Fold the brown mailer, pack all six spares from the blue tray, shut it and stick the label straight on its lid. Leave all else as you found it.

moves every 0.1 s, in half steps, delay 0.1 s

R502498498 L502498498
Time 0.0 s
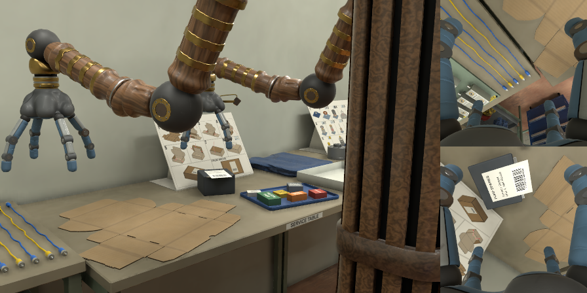C510 R485563627500600500431500428195t500390679i609500679m500609679r391500679e572516574 L389557516500600500570500572195t500610679i610500679m500390679r390500679e476520468

R502492498 L502492498
R502478498e496478506 L502478498e496478504
R502464500e496460504 L502462500e496460504
R502456500e496452504 L502456500e496452504
R502460496e496454504 L502460498e496456504
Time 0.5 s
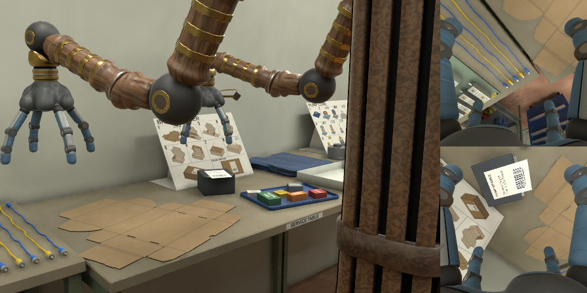C510 R485558628500600500431500428195t500390679i609500679m500609679r391500679e572512574 L389551516500600500570500572195t500610679i610500679m500390679r390500679e476516468

R502470498e496464504 L502470498e496464504
R502486500e496480504
hold
hold
hold
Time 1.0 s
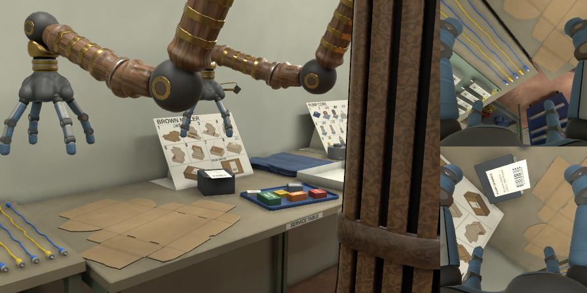C510 R485553627500600500431500428195t500390679i609500679m500609679r391500679e572505574 L389547516500600500570500572195t500610679i610500679m500390679r390500679e476509468

L502496498
R498500496t500503500i497500500m500497500r503500500 L506500500500504500500t500497500i496500500m500504500r504500500
R483512489498500502500t500509500i491500500m500491500r509500500 L515514511502518500500t500491500i491500500m500509500r509500500
R465522482t500512500i488500500m500488500r512500500 L525528524504530500500t500488500i488500500m500512500r512500500
R459528480498500502500t500510500i489500500m500489500r511500500 L528534528506534502500t500490500i489500500m500511500r511500500
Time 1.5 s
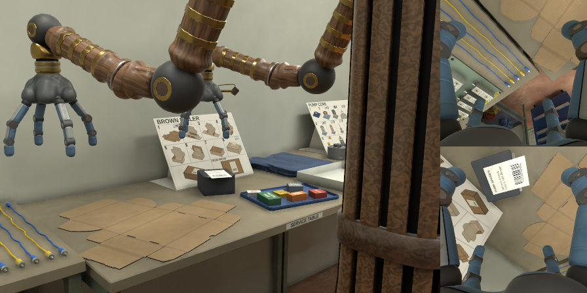C510 R482555626500600499431499428186t500397679i603500679m500603679r397500679e571505574 L391549518500600501576499565186t500603679i603500679m500397679r397500679e477509467

R457526479496500502500t500507500i489500500m500489500r511500500 L528534528506536502500t500493500i489500500m500511500r511500500
R459526480496500504500t500505500i489500500m500489500r511500500 L528532528504536500500t500495500i489500500m500511500r511500500
R459526480t500505500i489500500m500489500r511500500 L530532528504536500500t500495500i489500500m500511500r511500500
R459526480498502504500t500506500i489500500m500489500r511500500 L530532528506536500500t500494500i489500500m500511500r511500500
R459526480496500504500t500508500i489500500m500489500r511500500 L528534528506536500500t500492500i489500500m500511500r511500500
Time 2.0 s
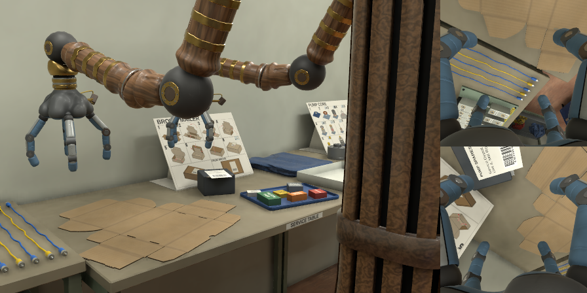C510 R470563621499600496430496428156t500409679i585500679m500585679r415500679e564502575 L399559527500600504594498535157t500591679i585500679m500415679r415500679e482512465

R459526480496500504500t500508500i489500500m500489500r511500500 L528534528506536502500t500491500i489500500m500511500r511500500
R457526479t500509500i490500500m500490500r510500500 L528534528506536502500t500491500i490500500m500510500r510500500
R459526480498500504500t500509500i496500500m500496500r504500500 L528532528506536500500t500491500i495500500m500505500r505500500
R459526480496500504500t500509500i496500500m500496500r504500500 L528532528504536500500t500491500i496500500m500504500r504500500
R459524481t500509500 L530532530504536500500t500491500
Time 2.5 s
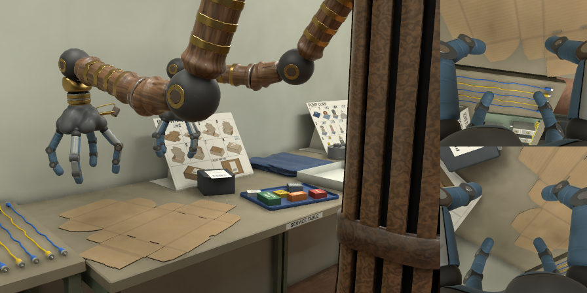C510 R457571615497600492430492429129t500423679i572500679m500572679r428500679e555498575 L406568535502600509600498501129t500577679i572500679m500428679r428500679e485514463

R459526480498500504500t500501499i492500499m500492499r508500499 L530534528506536500500t500498499i492500499m500508499r508500499
R459526480498502504500t500510499i480500497m500480497r520500497 L528532528506536502500t500491499i480500497m500520497r520500497
R461526480496502504500t500503500i497500500m500497500r503500500 L530532528506536500500t500497500i497500500m500503500r503500500
R459524480t500501501i507500501m500507501r493500501 L528532528506536500500t500499500i507500501m500493501r493500501
R463524482498500504500t500497500 L525530526504532500500
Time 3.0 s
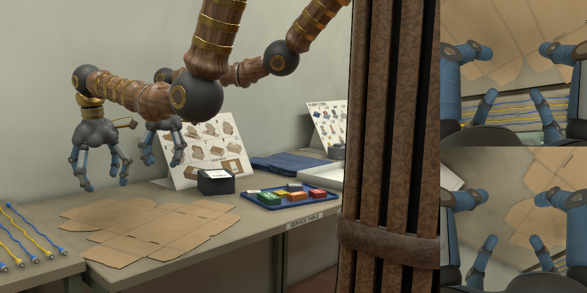C510 R445579610495599488430488430108t500433679i560500678m500560678r440500678e544491575 L414578543505599512594499466108t500567679i560500678m500440678r440500678e487514464

R479512489 L515516515502518500500t500502500
hold
hold
Li501500500r499500500
L504498498
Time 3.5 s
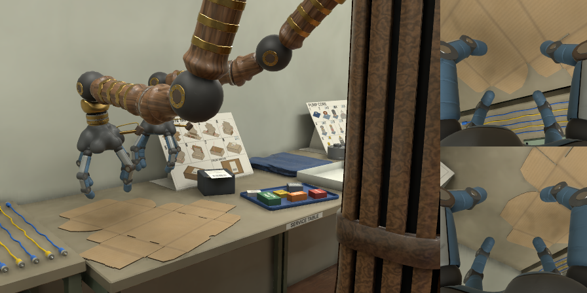C510 R441582608494599488430487430119t500430679i569500679m500569679r431500679e539488574 L416581546506599512589500455119t500570679i569500679m500431679r431500679e487514464

hold
R504498498 L502498498
R504496498 L504496498
hold
R504496498
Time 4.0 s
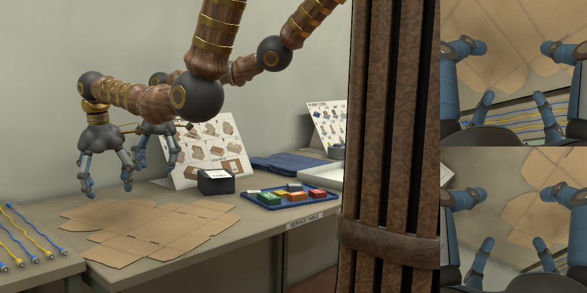C510 R441582608493599488430487430119t500430679i569500679m500569679r431500679e539488574 L416581546507599512590500455119t500570679i569500679m500431679r431500679e487514464

hold
hold
B496503498
B487510494
B475519489
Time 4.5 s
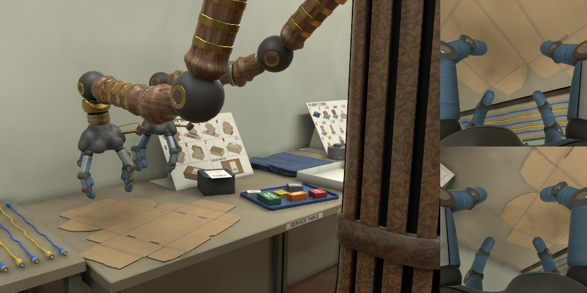C510 R442582608494599487430487430119t500430679i569500679m500569679r431500679e540488574 L417582546507599512589499455119t500570679i570500679m500431679r431500679e487514463

B464527486
B458532483
B458533482
L498500500502500500500 B462530484
B470524488
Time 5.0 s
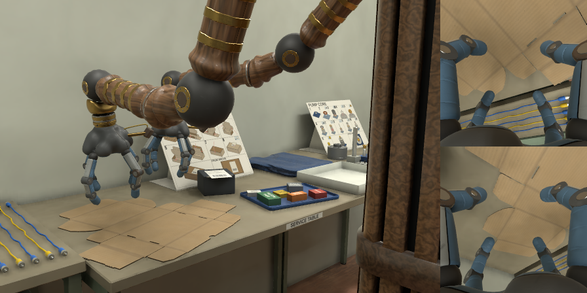C510 R455581588492599489426487434119t500430679i569500679m500569679r431500679e550489552 L426580528507599512587500450119t500570679i570500679m500431679r431500679e491514444

B482515492
hold
hold
hold
hold
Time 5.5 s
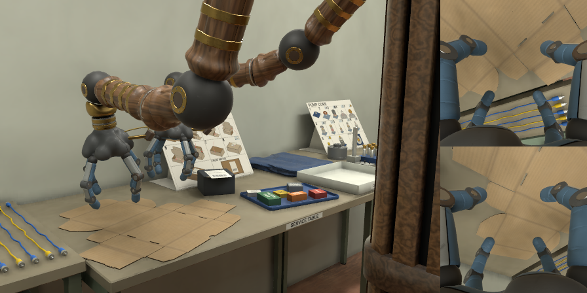C510 R457582584493599488425487436119t500430679i569500679m500569679r431500679e551487542 L427582524507599512586500448119t500570679i570500679m500431679r431500679e491514436

hold
hold
hold
hold
hold
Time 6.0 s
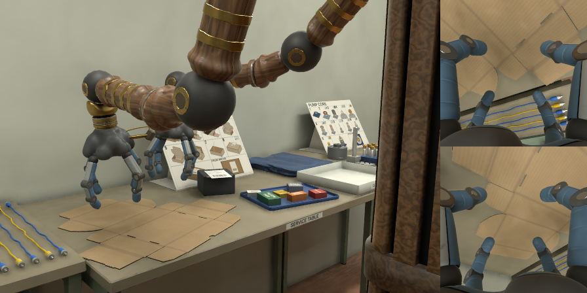C510 R458581583492599488425487436119t500430679i569500679m500569679r431500679e553488541 L428581523507599512586500448119t500570679i570500679m500431679r431500679e491514435

hold
hold
hold
Le503496512
hold
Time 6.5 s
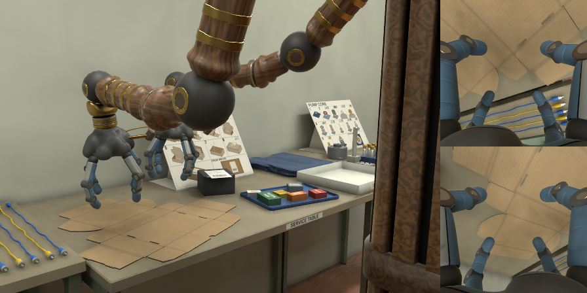C510 R457581583492599488425487436119t500430679i569500679m500569679r431500679e552488541 L428581524507599512586500448119t500570679i570500679m500431679r431500679e491514436

Le505496516
R500510506502508506500 L498514502
R497526516501516514500 L494534504
R497538520501522520500 L490546501
R495538520503524522500 L490546503
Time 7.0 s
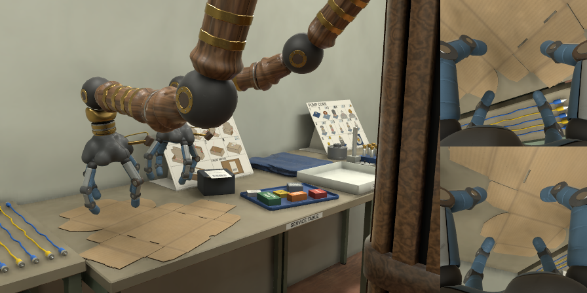C510 R456585586485598490421482442119t500430679i569500679m500569679r431500679e554489541 L426586524508599512586500448119t500570679i570500679m500431679r430500679e492514438

R495538520503524520500 L488546503
R495538522503524520500 L488546503
R495540520503524522500 L490546503
R495538520503524522500 L490546503500500502500
R499536510503518516500 L496540502
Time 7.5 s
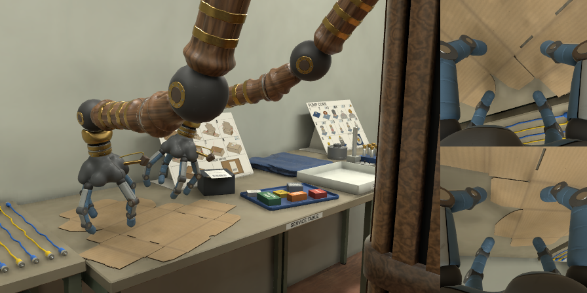C510 R453597592465594496415467460119t500430679i569500679m500569679r431500679e559494538 L423600526508599512586499448119t500570679i570500679m500431679r430500679e489511442

R506536496 L508536498
R515524483 L520522493
R524506469502500498500 L529506488502502502500
R536504460500500494500 L533502484502506500500
R544506463500498492500 L531500482500508500500
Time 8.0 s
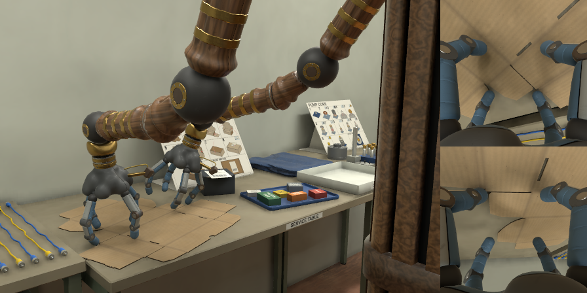C510 R456603589462593500414465464118t500432678i569500679m500569679r431500679e563499534 L426607524507599512585501447119t500570679i570500679m500431679r431499679e490512441

R552506461499498490500t500498501 L533500480500510498500
R561508456497498488500 L535500478500512498500r499502500
R567508452497498486500 L540502474500512500500
R569510450497498486500 L542500474500512500500
R567510450497498486500t500497500 L542500474500514498500
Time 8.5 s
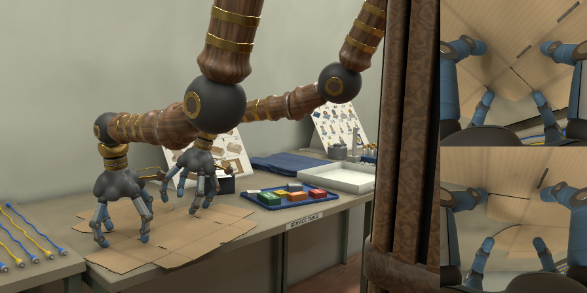C510 R472604578473596499411474463118t500432679i569500679m500569679r431500679e575509525 L435607519508599510579501438119t500570679i570500679m500431679r431499678e496516434

R567508450495496486500t500496500 L539500476502514498500
R567508450493496488500 L539500478500512498500
R565508450493496488500 L541500478500512498500
R559508453493498488500 L537500480500512498500
R551506459493498490500 L533500482500510498500r500501501
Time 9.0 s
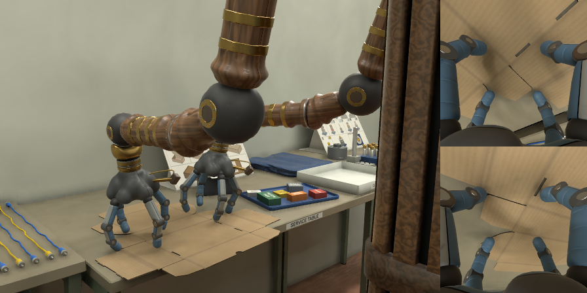C510 R489606565484599494409483461120t500430679i569500679m500569679r431500679e585515514 L446607513509599510570500429119t500570679i570500679m500431679r430500679e503519426

R542504468494498494500 L525502485500506500500
R531504478496498496500 L519500489500504500500
R517492489t500499500 L508490494
R506478498496500498500 L500476500
R498478494500510496500t500501500 L512474493504492500500
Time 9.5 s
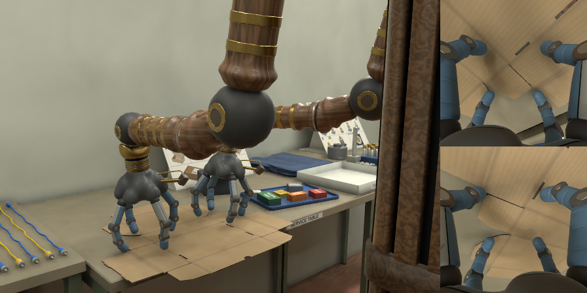C510 R497605559489599491409486460121t500429679i569500679m500569679r431500679e590518508 L451605510509599509567500426119t500570679i570500679m500431679r430501679e507520422

R495492480502522494500 L539486476508478502500r500500499
R494502466504528492500 L556494463512470505500
R494502466504530492500t500501500 L561496460512468505500r500499500
R494504466504530492500 L560498462512468505500
R494506468504530492500 L560498466512468507500
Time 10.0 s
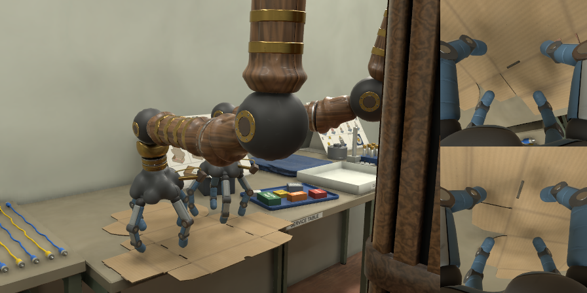C510 R496604553494600496402493482120t500430679i569500679m500569679r431500679e590518505 L462602503503598518582508443119t500570679i570500679m500431679r430500679e517522407

R494508468504530492500 L560498468512468507500
R494506468504530494500 L560498466512470505500
R497512478504522496500 L560498464512470505500
R501522490 L560498464512470507500
R500524498 L560498466512470507500
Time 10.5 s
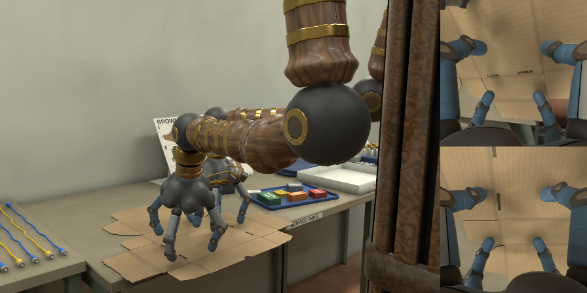C510 R494608546499600501400499506120t500430679i569500679m500569679r431500679e589518503 L478602494491596528594517472119t500570679i570500679m500431679r430500679e532519386

R502520500 L560498466512468507500
R504522500 L560500466512468507500
L558500467512470507500
Rt500501500i500502501 L558498467512470507500e559468453
Rm500501500 L558496467512470505500e555468457
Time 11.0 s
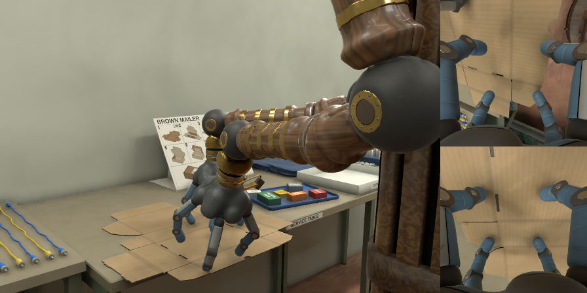C510 R494608546499600500400499506120t500430679i570499678m500569679r431499678e587518504 L493601485476591533597524503119t500570679i570500679m500431679r430500679e548512371

Rr499501501 L543498479508480504500e536476470
Ri500503501 L519500491504492502500e513490487
Rr498501501 Le500498496
Rm499501500
Ri500503502
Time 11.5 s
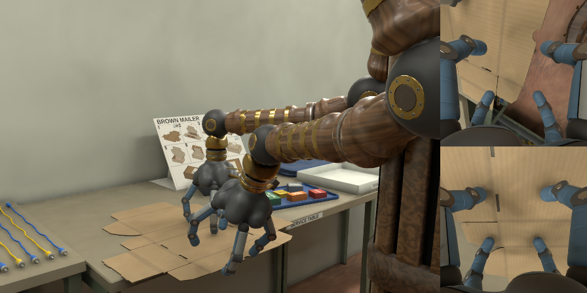C510 R494608546499600500400499506120t500430679i570499678m500570679r431500678e587518504 L500601481470589534595526517119t500570679i570500679m500431679r430500679e556507364

Rt500501500
hold
Rr497501501 L498500502
Rt500501501
Ri500504502m501500500
hold
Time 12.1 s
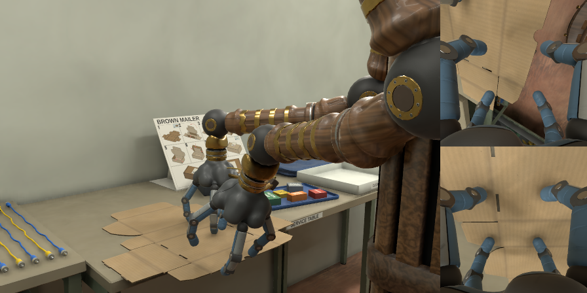C510 R494608546499600500400499506120t500430679i570499679m500570679r431500678e587518504 L500601481470589534595526516119t500570679i570500679m500431679r430500679e556507365

Rt500501500
Rr496502502 L496510500
Rm500499500 L486540501
L476560505
L473542514
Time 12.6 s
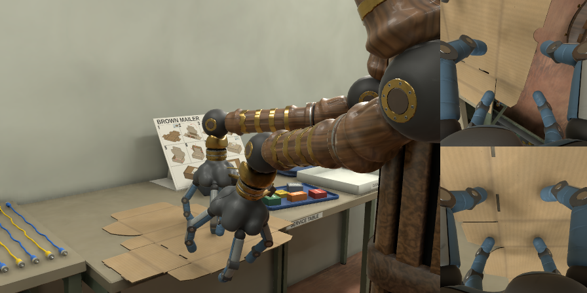C510 R494608546499600500400499506120t500431679i570500679m500570679r431500679e587518505 L498607481470589534595526516119t500570679i570500679m500431679r430500679e555508366

Rr495502501 L477510521
L487482515
Ri500504501 L491462509
Rr495502501 L493452512t500498500
L489450517500498500500
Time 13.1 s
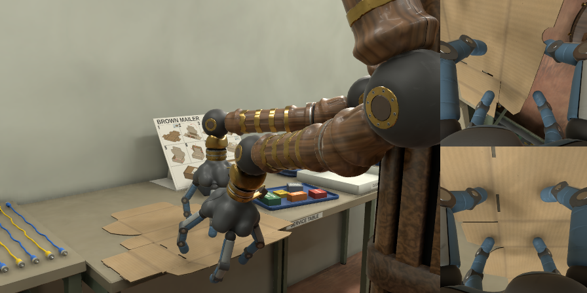C510 R494608546499600500400499506119t500431679i570501679m500570679r431500679e587518504 L494605484470589534595526515121t500572679i570500679m500431679r430500679e552510369

Rr495502501 L480446527t500497500
Rt500499499 L470446538t500497500
L461452548500502500500
Rt500499500i501503502r495502501 L455464555498508504500t500497500
Ri501502502r495502501 L450478561496514506500t500496500
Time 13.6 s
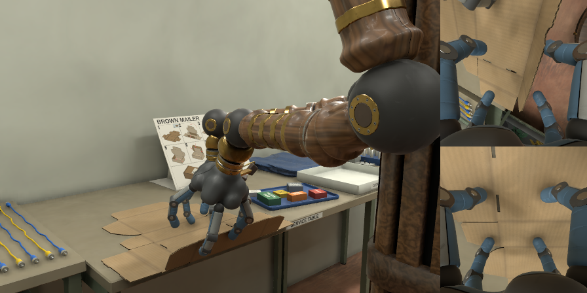C510 R494608546499600500400499506120t500430678i569501679m500570679r430500679e587518504 L487593493470589534595527513121t500571679i570500679m500431679r430500679e549513374

L450488561494520508500
L455498551493522510500
Ri502501502 L464502540493522510500t500495500
Ri502499502 L472500528493522510500
L485490511494520508500
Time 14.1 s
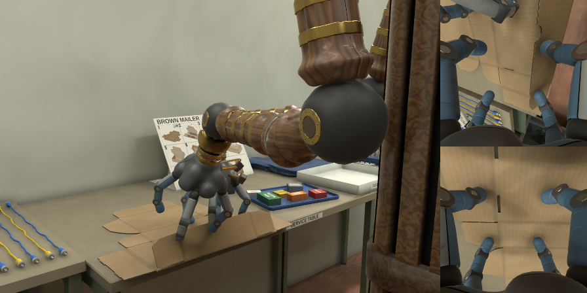C510 R494608547499600500400499506120t500430679i568504679m500570679r429499679e587518504 L476592506470589533593535492118t500569679i570500679m500431679r428502679e537518386

Ri503497502 L515466479496514500500t500500499r504496500
Ri503496501r496503501 L535450450498510492500t500502500
Ri504495501 L531464444505516484500t500503500r504497499e524484441
Ri504495502r496504502 L519486453511524479500
Ri504494502 L511496459513526477500r500501500
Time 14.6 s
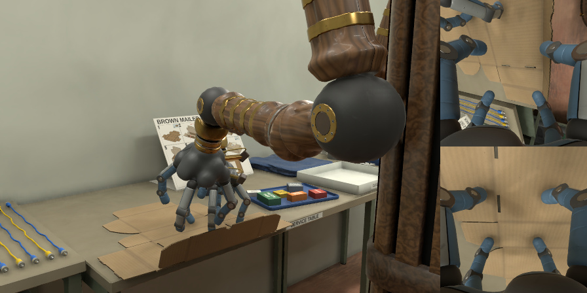C510 R494608547499600500400499507120t500430679i569504678m500570679r430499679e587518504 L481584497481591537593529477119t500569679i570500679m500431679r432499679e539517379

Ri504493502 L508498462513528477500r499501500
Rr496505501 L508498464513528479500
Ri505493502 L508500462513528479500
Ri505493502 L508500462513528477500r499500500
Ri505492502 L508500464513528477500
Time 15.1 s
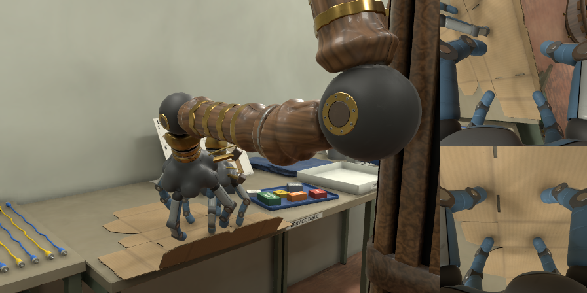C510 R493608547499600500400499507120t500430679i569503679m500570679r430499679e587518504 L484583487511586549589514456119t500570679i570500679m500431679r431500679e540514371

L508500464513528477500
Ri506491501r496506501 L510502465513528477500
L510502467513528477500
Ri506491501 L508504468513528477500
Rt500501500i506490501 L504512468511528477500
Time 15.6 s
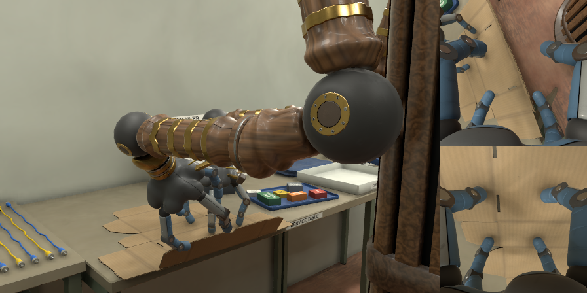C510 R493608547499600500400499508120t500430679i569502679m500570679r430499679e587518504 L487583478542574553576504435119t500570679i570500679m500431679r430500679e535515372

L493526478509524481500
Ri507490501r496506500 L476556501505514488500
Rr496507500 L461568522
L456532537
L459492546498500502500
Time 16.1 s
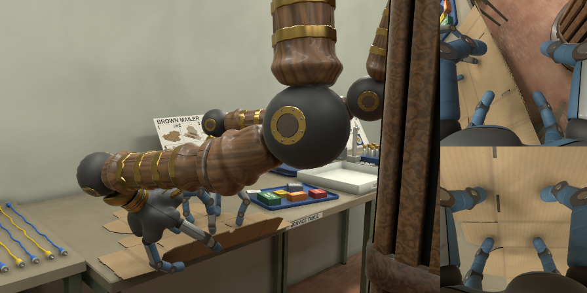C510 R493608547499600500400499508120t500430679i570499678m500570679r429500679e587518505 L481595477558564551567500425119t500570679i570500679m500431679r430500679e525520384

R508522494i506492502 L467480554
Rr497505501 L478484561
Ri505493502r498504501 L492488566
L508488565
L529488556
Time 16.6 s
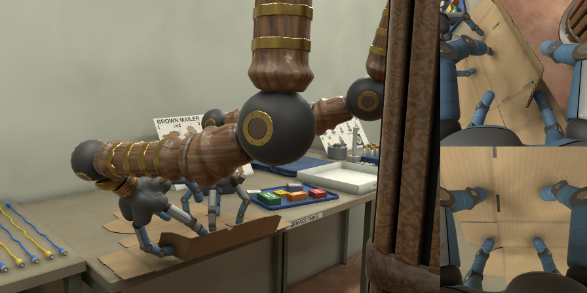C510 R493608547499600500400499508120t500430679i570499679m500570679r429501678e587518505 L475591493557565550566499425119t500570679i570500679m500431679r430502679e518521398

Ri505494501r499503501 L545488545
L558492532r502498501
Ri505495501 L565496520
L564504504r503499500
Rr500503502 L556510495r503500500
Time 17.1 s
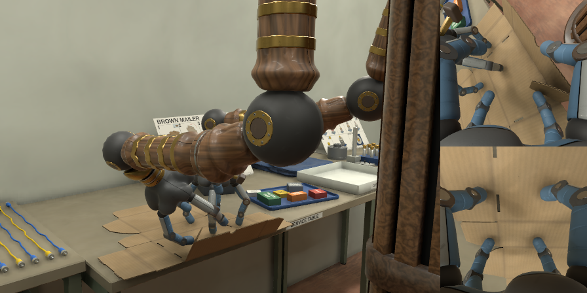C510 R493608547499600500400499508120t500430679i570499679m500570679r429501678e587518505 L489589502557565550566500425119t500570679i570500679m500431679r429498679e519521395

Ri505495502r500502502 L543512491r502501500
Ri505496502 L519502491r501502500
L472474494
L434448500
Rt500499500i504496501r500502501 L416442503498500502500r499501500
